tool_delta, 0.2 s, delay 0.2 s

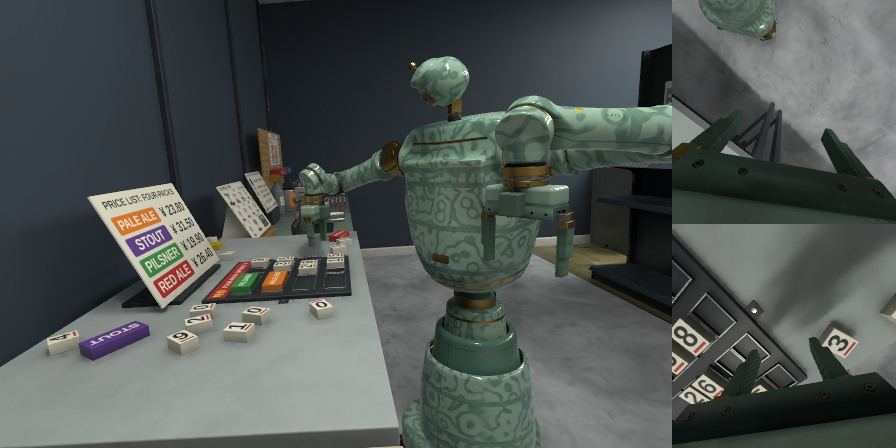R -80 272 1228, 0 100 1, 46 0 89, 68. L 290 186 586, -1 100 0, 55 1 -83, 110. Base. Camera 1188, -1 18 98, 100 7 0

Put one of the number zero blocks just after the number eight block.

R500500500 L500500500 B517513444
